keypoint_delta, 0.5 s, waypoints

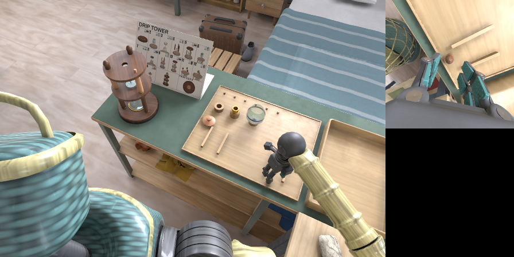R 301 967 411, 0 100 0, 94 0 34, 51. Camera 1065, -2 84 55, 100 2 0

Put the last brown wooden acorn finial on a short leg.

R497559501501500501501500501
